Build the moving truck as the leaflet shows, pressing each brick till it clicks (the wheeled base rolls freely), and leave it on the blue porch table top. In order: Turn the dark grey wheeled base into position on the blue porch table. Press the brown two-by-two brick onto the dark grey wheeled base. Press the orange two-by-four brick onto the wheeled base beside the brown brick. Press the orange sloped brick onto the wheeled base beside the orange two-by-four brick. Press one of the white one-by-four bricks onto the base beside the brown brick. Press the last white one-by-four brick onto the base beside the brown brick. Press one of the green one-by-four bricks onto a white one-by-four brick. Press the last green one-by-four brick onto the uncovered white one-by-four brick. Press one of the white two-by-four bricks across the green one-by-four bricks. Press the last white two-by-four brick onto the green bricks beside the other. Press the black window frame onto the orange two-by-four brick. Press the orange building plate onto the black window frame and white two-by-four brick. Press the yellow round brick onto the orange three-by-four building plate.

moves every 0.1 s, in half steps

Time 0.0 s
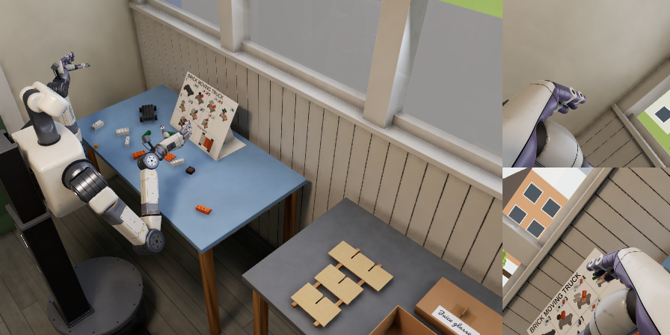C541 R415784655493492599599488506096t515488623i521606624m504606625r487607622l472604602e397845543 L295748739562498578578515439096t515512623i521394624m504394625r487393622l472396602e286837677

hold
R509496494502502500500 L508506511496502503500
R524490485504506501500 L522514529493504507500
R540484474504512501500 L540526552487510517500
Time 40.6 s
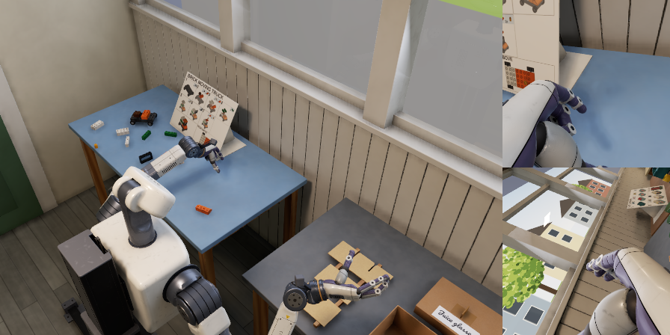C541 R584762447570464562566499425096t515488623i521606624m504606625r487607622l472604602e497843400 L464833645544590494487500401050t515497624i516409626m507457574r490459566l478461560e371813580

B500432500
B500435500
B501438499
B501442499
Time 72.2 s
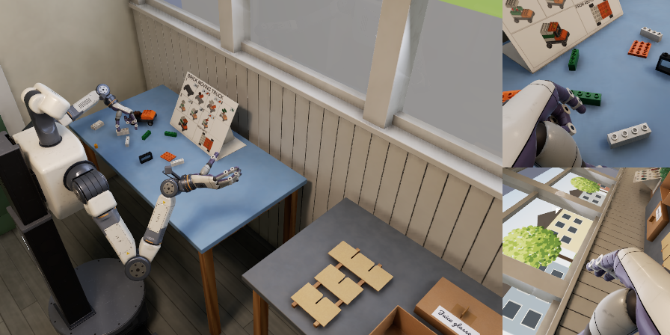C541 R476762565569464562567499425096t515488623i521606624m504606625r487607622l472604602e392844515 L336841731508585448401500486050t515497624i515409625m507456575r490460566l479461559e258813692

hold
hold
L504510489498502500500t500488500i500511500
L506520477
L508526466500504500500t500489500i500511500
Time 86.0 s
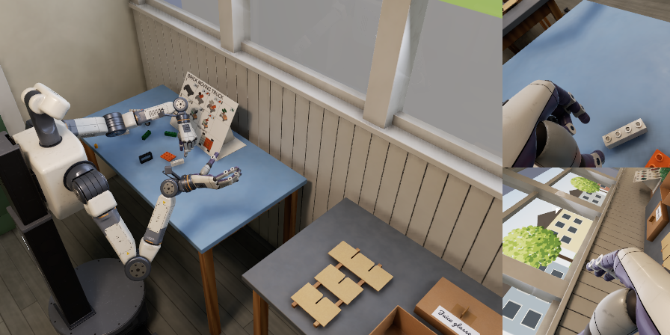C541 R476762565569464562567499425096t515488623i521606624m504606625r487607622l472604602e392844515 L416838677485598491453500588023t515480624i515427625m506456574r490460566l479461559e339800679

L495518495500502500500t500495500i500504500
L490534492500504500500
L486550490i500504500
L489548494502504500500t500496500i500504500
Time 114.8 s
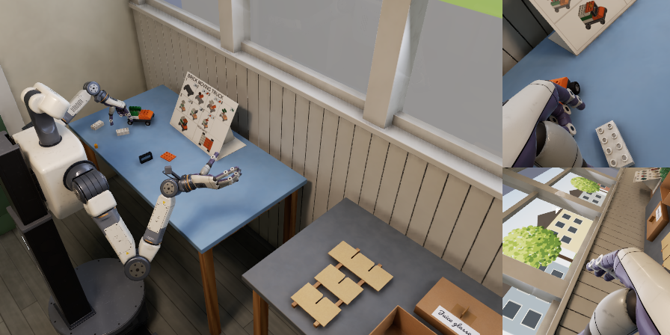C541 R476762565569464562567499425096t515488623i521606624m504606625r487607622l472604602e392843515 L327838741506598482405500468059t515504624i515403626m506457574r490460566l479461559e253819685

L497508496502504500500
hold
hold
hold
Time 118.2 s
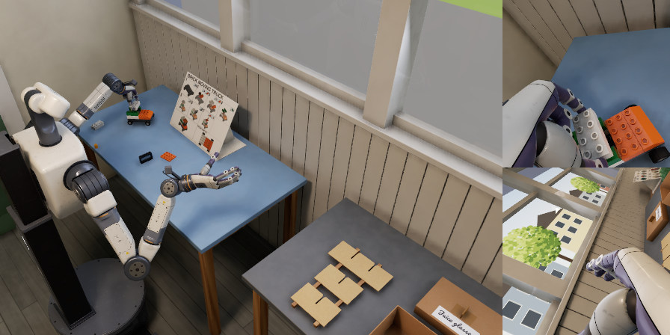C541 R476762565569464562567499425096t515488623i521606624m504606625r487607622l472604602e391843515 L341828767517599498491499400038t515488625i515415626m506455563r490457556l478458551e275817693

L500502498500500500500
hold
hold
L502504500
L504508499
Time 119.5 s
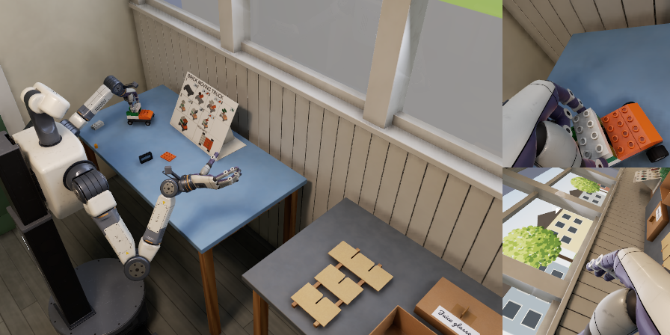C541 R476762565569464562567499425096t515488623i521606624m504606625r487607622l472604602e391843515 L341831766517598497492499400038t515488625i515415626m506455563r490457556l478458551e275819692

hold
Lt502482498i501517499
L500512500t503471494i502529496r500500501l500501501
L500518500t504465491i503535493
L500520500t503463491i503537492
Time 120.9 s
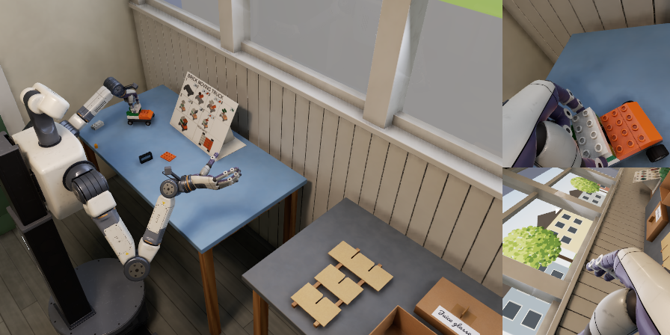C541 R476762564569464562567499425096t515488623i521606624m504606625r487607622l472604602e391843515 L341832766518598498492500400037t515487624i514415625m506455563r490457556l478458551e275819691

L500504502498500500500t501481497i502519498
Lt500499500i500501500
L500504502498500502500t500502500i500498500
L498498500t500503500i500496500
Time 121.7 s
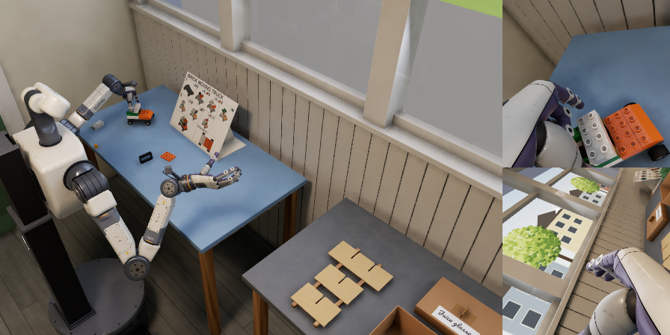C541 R476762565569464562567499425096t515488623i521606624m504606625r487607622l472604602e392843515 L340828766519598496490498401062t515505624i514399625m506457569r490460559l478460554e274818692

L410488488498522478500t500499500m500500505
L396504487495524474500t500498500r500500502l500500502
L390516486493526475500m500500502
L390520486493526475500r500500502
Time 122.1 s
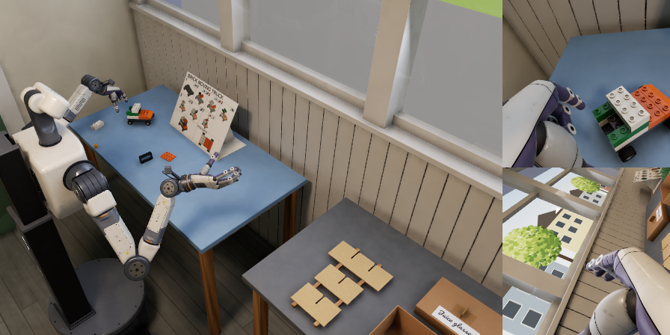C541 R476762565569464562567499425096t515488623i521606624m504606625r487607622l472604602e391843515 L322827763533594490474499403059t515504624i515403625m506457574r490459563l478460557e256820685

L390526488493526475500r500500502l500500502
L392530487492524477500r500500502
L394538487490524477500r500500502
L396540487490524479500r500500502l501500501
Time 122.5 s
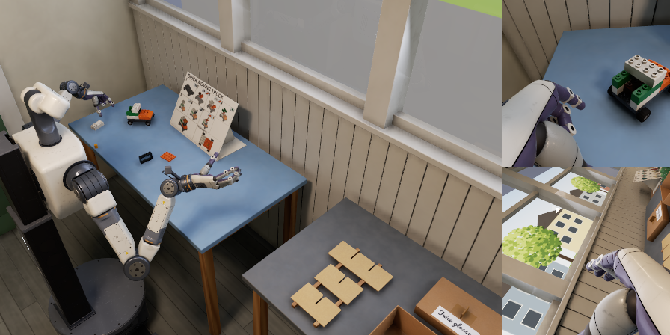C541 R476762565569464562567499425096t515488623i521606624m504606625r487607622l472604602e391843515 L301833761545587479459499409059t515504624i515402625m506457574r490460565l478460559e245823677

L408542488490520481500l501501501
L423538492493518485500
L444532494494512491500
L463524497497508494500
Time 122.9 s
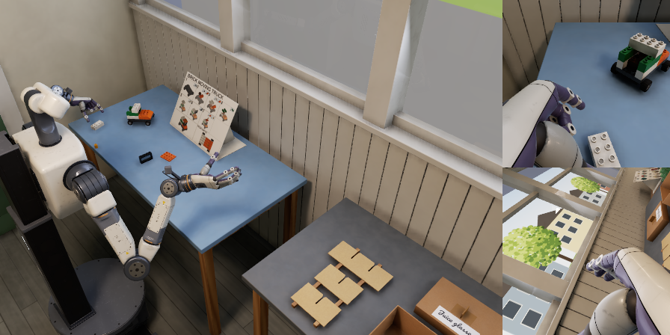C541 R476762565569464562567499425096t515488623i521606624m504606625r487607622l472604602e391843515 L285840759551580469448500415059t515504624i515402625m506457574r490460566l479461560e243823675

L481514497
hold
hold
hold
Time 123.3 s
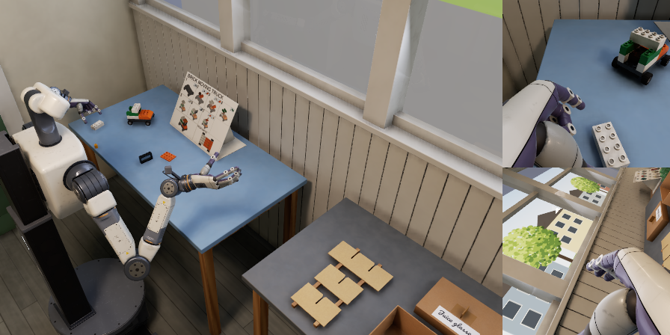C541 R476762565569464562567499425096t515488623i521606624m504606625r487607622l472604602e391843515 L283841758551580468447500415059t515504624i515402625m506457574r490460566l479461560e242822675

L510512490t500495500i500505500
L521526480
L530536474500502502500t500495500i500505500
L528534476t500495500i500505500
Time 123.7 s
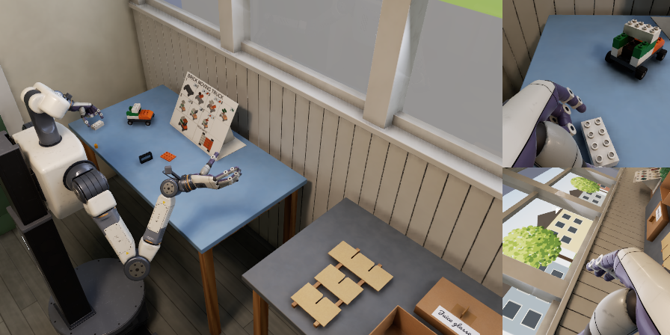C541 R476762565569464562567499425096t515488623i521606624m504606625r487607622l472604602e392843515 L287846755550580468446500416051t515498624i515408625m506457574r490460566l479461560e243826672

L517528485t500495500i500505500
L507520493t500495500i500505500
L502510500t500495500i500505500
Lt500495500i500505500
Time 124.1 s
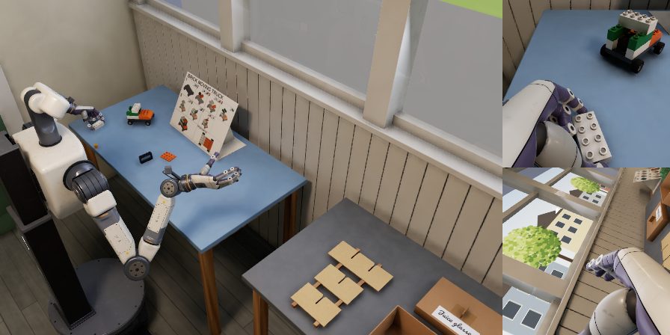C541 R476762565569464562567499425096t515488623i521606624m504606625r487607622l472604602e391843515 L288850753550580467446500416042t515492624i515415625m506457574r490460566l479461560e244828670

Lt500496500i500505500
Lt500499500i500501500
Lt500494500i500506500m500500499r500500499l500500499
L500490500t500488499i500512499m500500497r500500497l500500497
L500476502t501485499i501515499l501500497
L509454504500496500500m500500497r500500497
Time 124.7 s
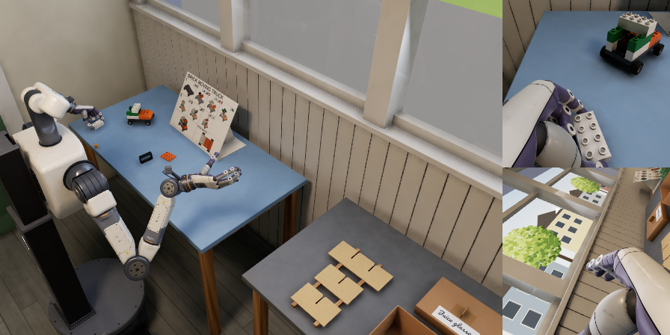C541 R476762565569464562567499425096t515488623i521606624m504606625r487607622l472604602e391843515 L289848753550580467446500416039t515490624i515417625m506457572r490460564l479461558e244828670

L526432507500490500500t501485499i502516499m500500497r500500497l501499497
L547422514500484500500m500500497
L567422520500476500500m500500497r500500497l500500498
L584434525500472500500t501484499m500500497r500500497l500500498
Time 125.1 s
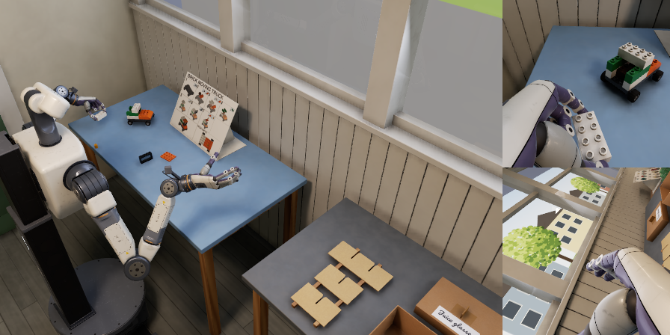C541 R476762565569464562567499425096t515488623i521606624m504606625r487607622l472604602e391843515 L297834756553580473454500411039t515491624i516417626m506456568r491460561l479460555e244826673

L595446529500468500500
L601458530500468500500m500500497r500499497l500499498e546500530
L603466532500466500500e556502530
L601476530500468500500
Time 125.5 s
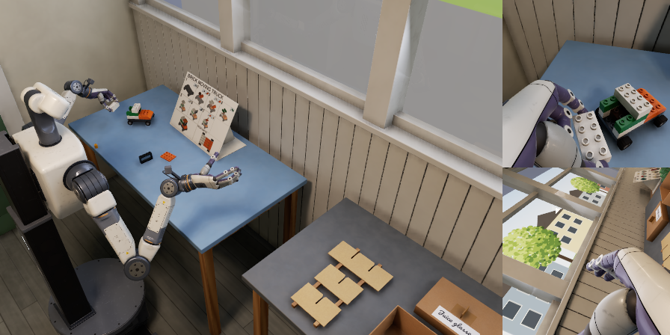C541 R476762565569464562566499425096t515488623i521606624m504606625r487607622l472604602e391843515 L316825762557581484475499403039t515491624i516417626m506456565r491459557l479460552e253825679

L593486528500470500500i500515498m500499498r499499499l500499499
L573494523500476500500
L554500517500484500500
L532504510r500499499l500499499
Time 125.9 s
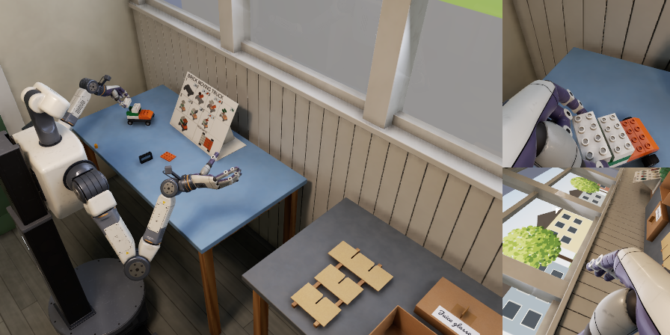C541 R476762565569464562566499425096t515488623i521606624m504606625r487607622l472604602e391843515 L331823767559581493491499400039t515491624i515418625m506455563r490458557l478459552e263825683

L513502504502496500500
hold
hold
L500500500
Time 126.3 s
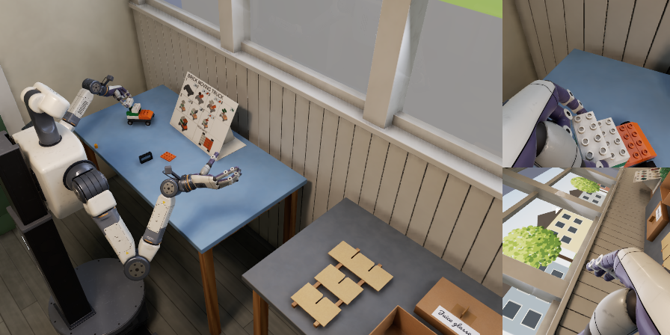C541 R476762565569464562567499425096t515488623i521606624m504606625r487607622l472604602e391843515 L333824767559581495493499400039t515491624i515418625m506455563r490458556l478458551e264826683

L500502500
L500504502500502498500
L498510502500504498500
L498526502
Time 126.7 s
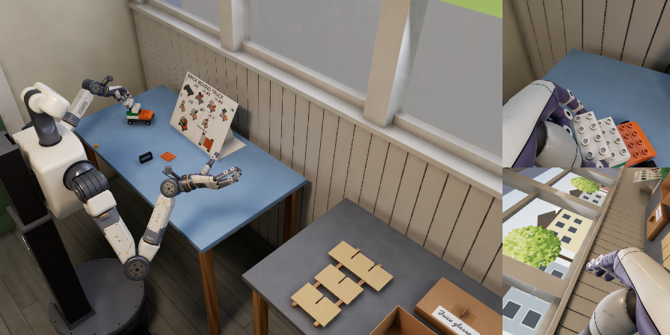C541 R476762565569464562567499425096t515488623i521606624m504606625r487607622l472604602e391843515 L333825768560580494491499400039t515491624i515418625m506455563r490458556l478458551e264826683

L500538500
L502534500
L504518499
L504506499
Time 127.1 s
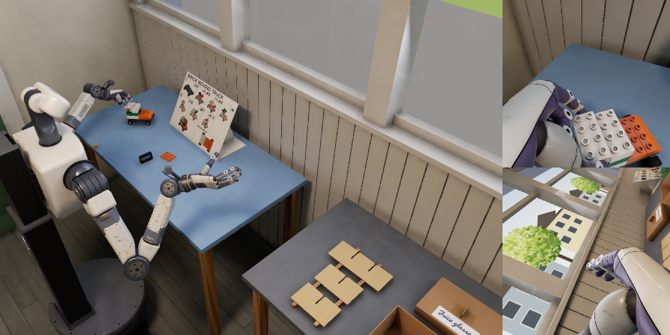C541 R476762565569464562567499425096t515488623i521606624m504606625r487607622l472604602e391843515 L333830768560580494491499400039t515491624i515418625m506455563r490458556l478458551e264828681

L502506500
L500508500t500484499i502515499r500499500
L500510500
hold
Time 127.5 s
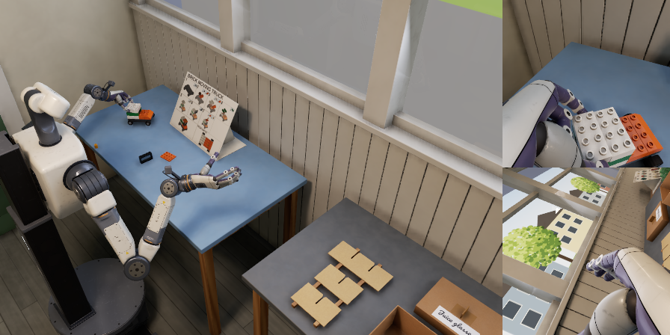C541 R476762565569464562567499425096t515488623i521606624m504606625r487607622l472604602e391843515 L333831768560580494491499400039t515491625i515417625m506455563r490457556l478458551e264828681

hold
hold
L500504500t499481498i501519498
L500510500t501469494i503530494m500500501r500500501l500501501
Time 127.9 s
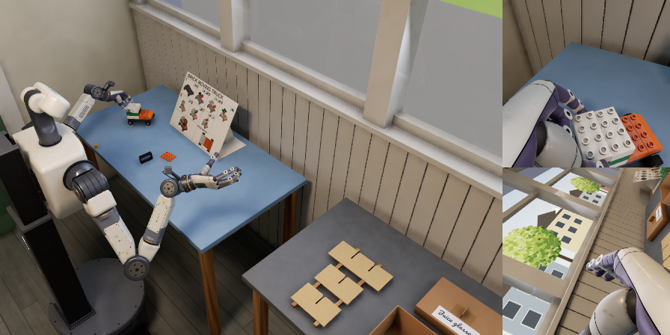C541 R476762565569464562567499425096t515488623i521606624m504606625r487607622l472604602e391843515 L333831768560580494491500400039t515490625i515417625m506455563r490457556l478458551e264828681

L500518500t501463492i503536491l500500501
L500520500t501462491i504537490
L500522500r499500499
L500524500m500500499l501500499
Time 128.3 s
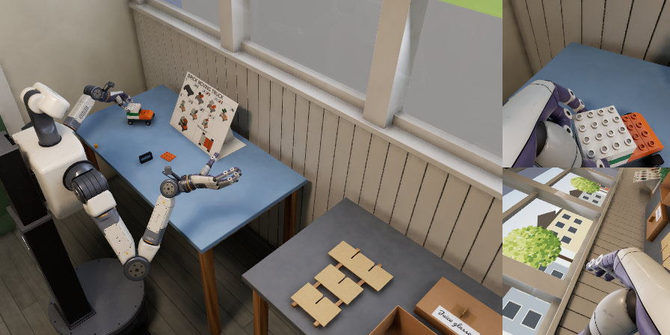C541 R476762565569464562567499425096t515488623i521606624m504606625r487607622l472604602e391843515 L333833767560580495491500400038t517489625i517418625m506455563r490457556l478458552e264829680

L500524502
L502522500
L502524500
L502526500
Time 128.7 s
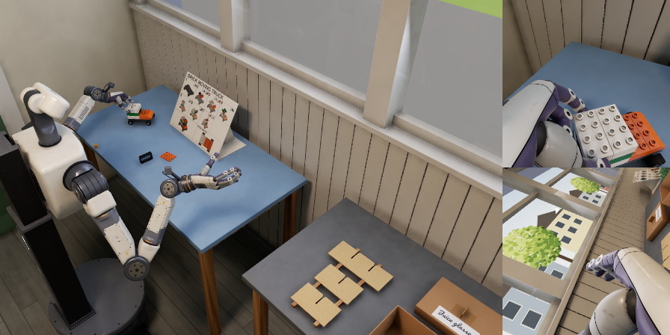C541 R476762565569464562567499425096t515488623i521606624m504606625r487607622l472604602e391843515 L333833767561579495491500400038t518489624i518418625m506455563r489457556l478458551e264829680

L500528502
hold
Lt500463491
hold
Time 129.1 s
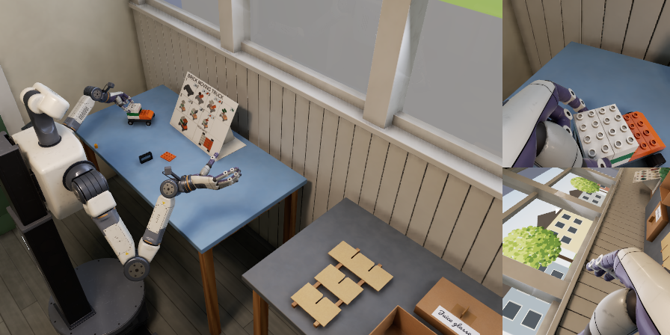C541 R476762564569464562567499425096t515488623i521606624m504606625r487607622l472604602e391843515 L333833768561579495491501400038t519490624i518418625m506455563r489457556l478458551e264829680

L502526500
hold
hold
hold
L500504502498500502500t499481498i500519498
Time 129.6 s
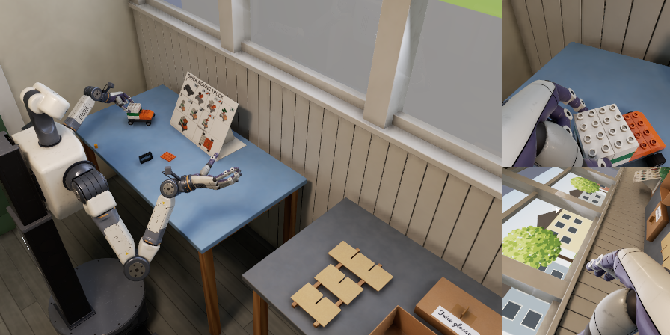C541 R476762565569464562567499425096t515488623i521606624m504606625r487607622l472604602e391843515 L333833767561579495491501400038t519489624i518418625m506455563r489457556l478458551e264829680

Lt499500500i500501500
L502502502498500502500t500502500i500498500
L502498500t501503500i501496500
L502480498t499509500i499490500m500501503r500501502l500501501
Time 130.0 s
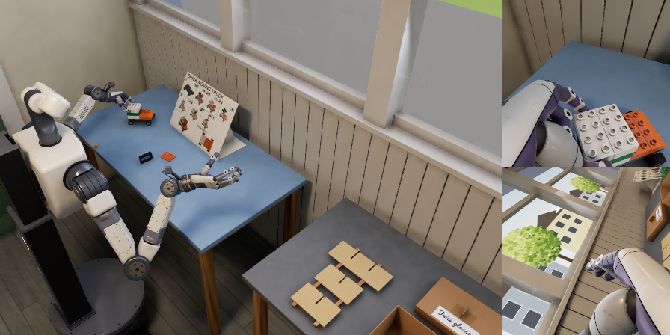C541 R476762565569464562567499425096t515488623i521606624m504606625r487607622l472604602e391843515 L333833768560580494491500400044t519493624i518414626m506455563r489457556l478458551e264829680

L503464493500502500500t497515500i498484500m500501506r501503503l501503503
L512456467500510502500t497510500i498490500r500501505l501502505
L527460436501520504500t497504500i498497500m500500506r500501504
L536474410501528506500i499502500m500500506l500500502
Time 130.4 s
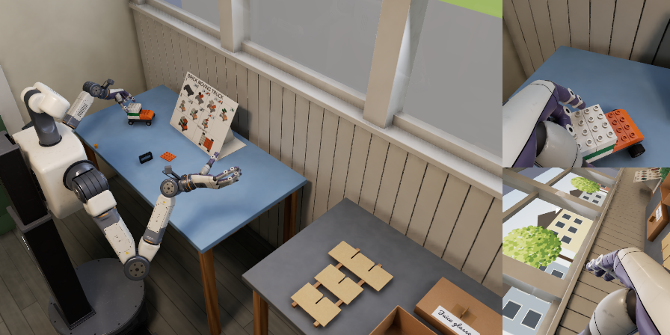C541 R476762565569464562567499425096t515488623i521606624m504606625r487607622l472604602e391843515 L336825759558581490482500402061t516505625i516402626m506457570r490459561l479461555e263828681

L542486399501532506500t499499500r500500502l500500503
L544498394501534508500m500500503r500500502
L545502392501534506500r500500502l500500503
L545508392501532506500r500500502
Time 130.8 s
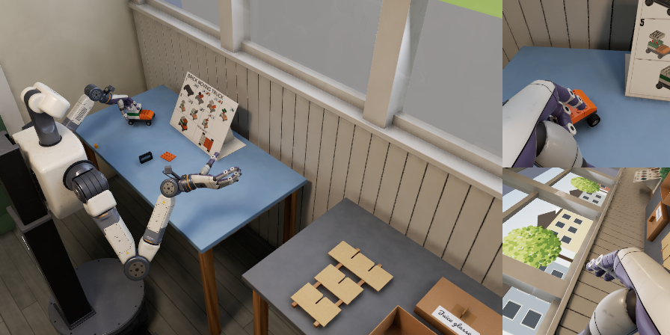C541 R476762565569464562567499425096t515488623i521606624m504606625r487607622l472604602e391843515 L344824738550584479462500408059t515504625i516403626m506457574r490459563l478461558e261830678

L543510392501532506500r500500502
L545512392501532506500r500500502l501500501
L545514392501530506500
L546516394503530506500
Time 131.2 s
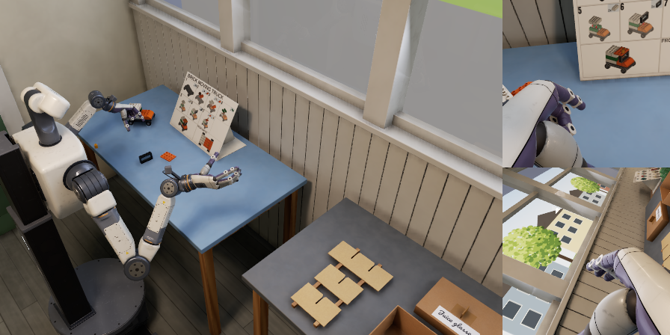C541 R476762565569464562567499425096t515488623i521606624m504606625r487607622l472604602e391843515 L353827717542586471444500417059t515504625i516403626m506457574r490459566l479461560e260832675

L546518394503530504500
L544520394503530504500
L542524395503528504500
L539524403503526504500
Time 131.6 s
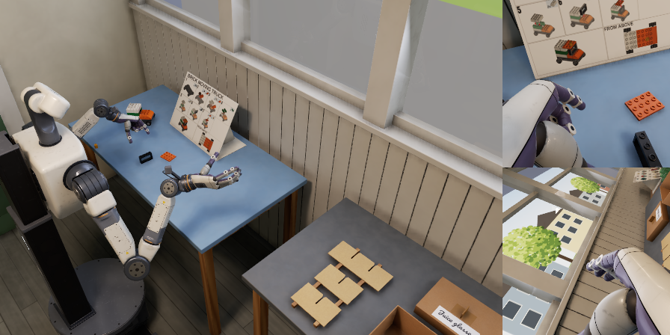C541 R476762565569464562567499425096t515488623i521606624m504606625r487607622l472604602e391843515 L360831696533588466429500430059t515504625i516403626m506457574r490459566l479461560e262835672

L535524414503524504500
L527520438503516504500
L518516456502510502500
L510510478500504500500
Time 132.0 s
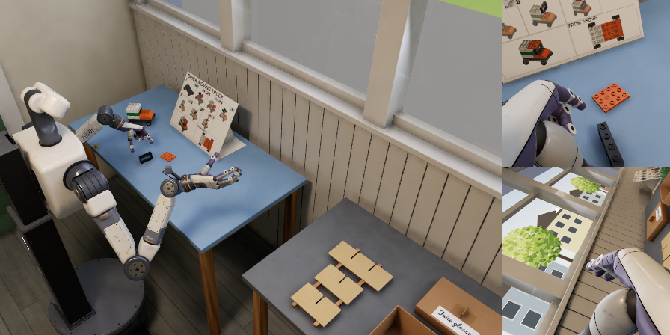C541 R476762565569464562567499425096t515488623i521606624m504606625r487607622l472604602e391843515 L365835685528589465422500437059t515504625i516403626m506457574r490459566l479461560e265838670

L502504491
hold
hold
L505514493t500496500i500504500
L510530486e502516477
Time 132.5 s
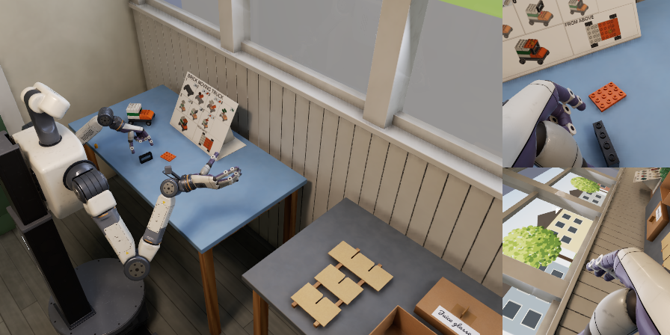C541 R476762565569464562567499425096t515488623i521606624m504606625r487607622l472604602e391843515 L366837683528589464422500437056t515502625i516405626m506457574r490459566l479461560e265838669

L515542481t500496500
L515542483t499496500i499503500
L510534488t499496500i499503500
L503522495t500496500i500503500
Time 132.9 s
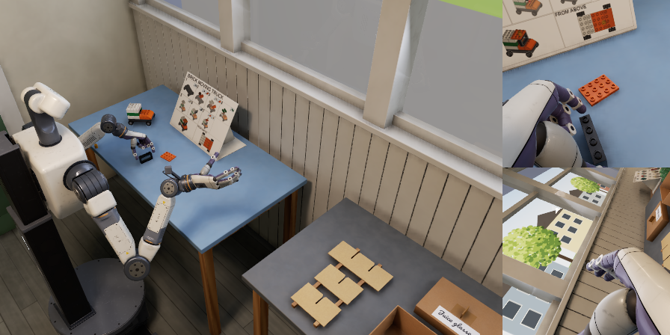C541 R476762565569464562567499425096t515488623i521606624m504606625r487607622l472604602e391843515 L368844680528589464422500437049t515497625i515409626m506457574r490459566l479461560e265841664

Lt500496500i500503500
L500504500t500496500
Lt500496500i500503500
Lt500496500i500503500
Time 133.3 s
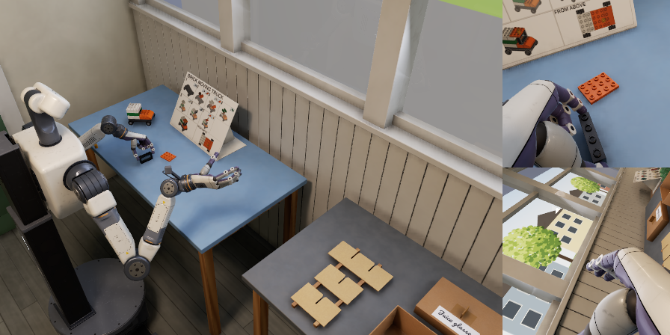C541 R476762565569464562567499425096t515488623i521606624m504606625r487607622l472604602e391843515 L368845680528589464422500437043t515493625i515413626m506457574r490459566l479461560e265842663

hold
Lt500497500i500503500
Lt500497500
Lt500501500i500499500
Lt500496500i500504500m500500499l500500499
Lt501490499i501510499m500500497r500500497l500500497
Lt501486499i501514499
L500492502m500500497r500500497
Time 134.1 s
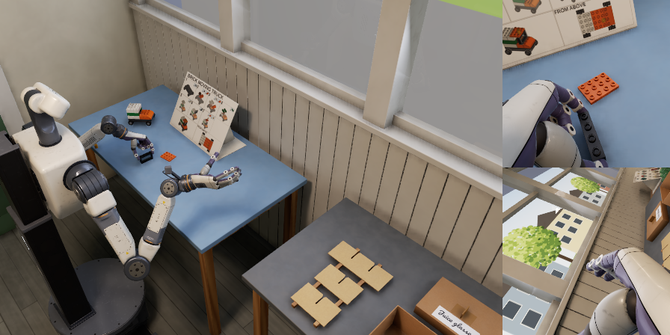C541 R476762565569464562567499425096t515488623i521606624m504606625r487607622l472604602e391843515 L368845680528589464422500437038t515490624i515416625m506457572r490459563l479461557e265842663

L499476504t501484499i501515499m500500497r500500497l501499497
L497454517500496500500m500500497
L490434536500488500500m500500497r500500497
L487424561500480500500m500500497r500499497l500500498
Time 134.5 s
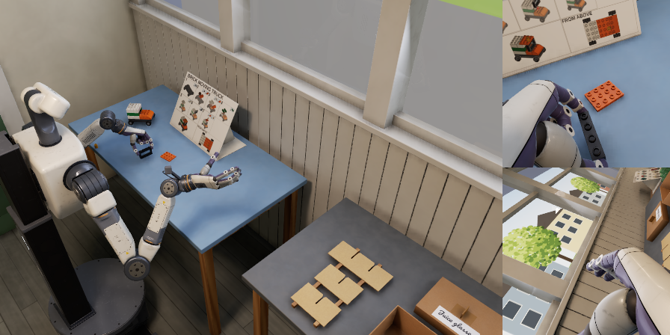C541 R476762565569464562567499425096t515488623i521606624m504606625r487607622l472604602e391843515 L367837684529589465424500435038t515489625i515416625m506457568r490459560l479460555e267840667

L481428583500474500500
L478442600500470500500m500500497r500499497l500500498
L477454606500470500500
L478462610500470500500
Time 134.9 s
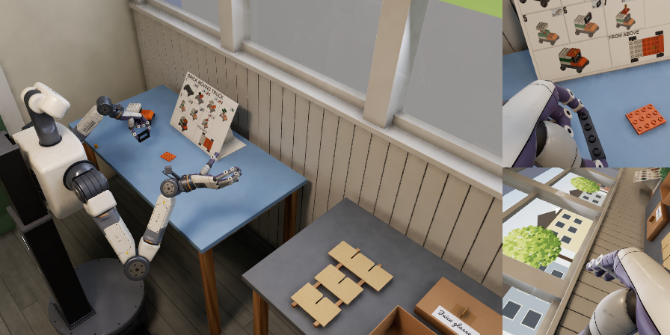C541 R476762565569464562567499425096t515488623i521606624m504606625r487607622l472604602e391843515 L364825702536589471437500422038t515489625i515416625m506456565r490458557l479460552e270834676

L476468612500468500500m500499498r500499499l500499499
L474474615500468500500
L474480613502468500500
L476482614502468500500
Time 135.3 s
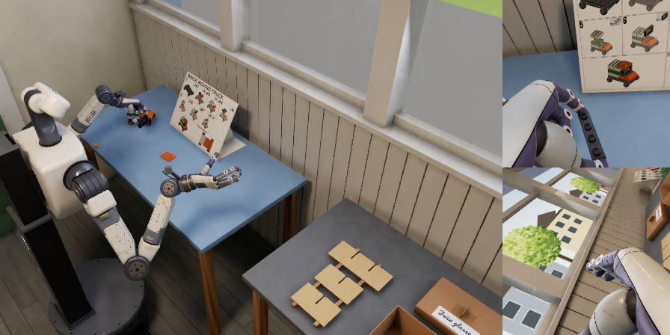C541 R476762565569464562567499425096t515488623i521606624m504606625r487607622l472604602e391843515 L359820724541589479455499411038t515489625i515416625m506456563r490458556l478459551e271829682

L476486614502468500500
L475490617500468500500
L474496615500468500500
L478500610500470500500
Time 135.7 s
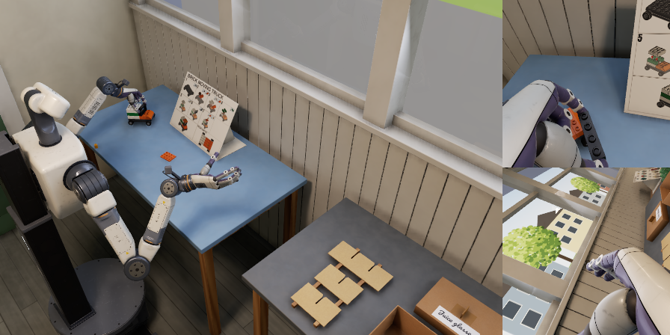C541 R476762565569464562567499425096t515488623i521606624m504606625r487607622l472604602e391843515 L355817747544589488475499403038t515489625i515416625m506455563r490458556l478459551e274824687

L480504601502474500500
L483506584502478500500
L487508561502484502500
L492506536
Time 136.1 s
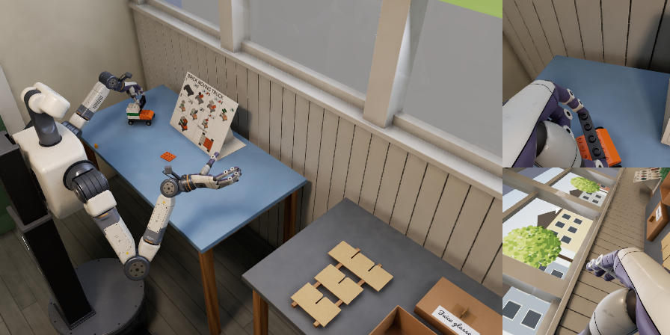C541 R476762565569464562567499425096t515488623i521606624m504606625r487607622l472604602e391843515 L351818764546589494489499401038t515489625i515416625m506455563r490458556l478459551e278820691

hold
hold
L500500500500498500500
hold
